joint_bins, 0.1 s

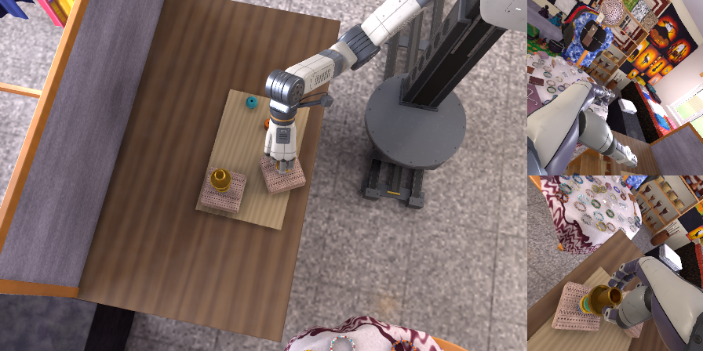R joints 29 31 29 81 35 -93 -39, 552 -546 195, -1 -2 -100, 98 19 -1, 33, tips 15 23 124, 24 70 125, 6 71 125, -10 40 66, -22 40 59. L joints 52 13 -18 117 38 -74 92, 586 18 552, 25 -95 -20, -97 -26 -2, 96, tips 15 12 123, 21 -106 124, 4 -106 125, -13 -107 122, -28 -104 102. Torso joints 843. Camera 947 -542 1409, -26 -4 -96, -20 98 2

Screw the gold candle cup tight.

142 135 119 103 141 114 90 88 128 128 128 128 128 128 128 128 128 128 128 128 128 128 128 128 128 128 128 128 128 128 255 128 128 128 128 128 128 128 128 128 128 128 128 128 128 128 128
